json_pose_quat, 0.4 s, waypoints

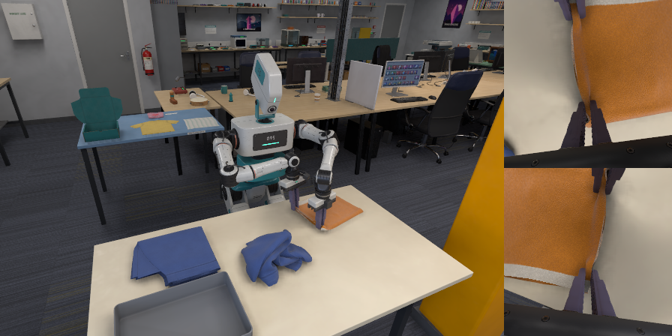R 412 16 778, 11 9 -99, 21 -98 -7, 12. L 582 49 778, -2 6 -100, -21 98 7, 10. Base. Camera 1463 -677 1635, -82 35 -46, 39 92 1
{"right": {"position": [0.412, 0.016, 0.778], "rotation": [0.040, -0.992, -0.102, -0.058], "gripper": 0.012}, "left": {"position": [0.582, 0.049, 0.778], "rotation": [0.005, 0.104, -0.994, -0.033], "gripper": 0.010}, "base": [0.000, 0.000, 0.000]}

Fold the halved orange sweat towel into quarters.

{"right": {"position": [0.411, 0.022, 0.790], "rotation": [0.035, -0.992, -0.102, -0.060], "gripper": 0.007}, "left": {"position": [0.581, 0.056, 0.791], "rotation": [0.003, 0.108, -0.994, -0.030], "gripper": 0.005}}
